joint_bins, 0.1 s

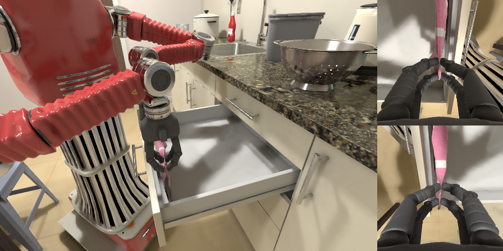R joints 67 24 -67 100 64 -103 17, 502 -80 777, 0 0 -100, 66 76 0, 0, tips 18 -5 147, 18 10 147, -18 7 147, -18 -8 147. L joints 78 31 -91 131 -109 93 -31, 326 74 772, 0 0 -100, -66 -75 0, 0, tips 18 5 147, 18 -9 146, -18 -9 147, -18 6 147. Torso joints 342. Camera 778 -373 1122, -47 72 -51, 85 53 -4

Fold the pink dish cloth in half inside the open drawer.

128 128 128 128 128 128 128 0 128 128 128 128 128 128 128 128 128 128 128 128 128 128 128 128 128 128 128 0 128 128 128 128 128 128 128 128 128 128 128 128 128
